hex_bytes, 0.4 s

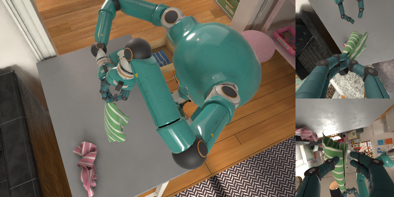R -120 870 511, 38 23 -89, 92 -15 35, 25, tips 0 -21 146, 12 20 147, -12 21 147. L -115 680 391, -42 91 -7, 89 39 -22, 0, tips 0 6 144, 12 -2 146, -12 0 145. Base. Camera 1740, 2 87 50, 100 -2 0

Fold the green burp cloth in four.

7DD78F9057F47DE83BCD58008008008008008008008008007D07C48227816D653DFFF800800800800800800800800800800800800
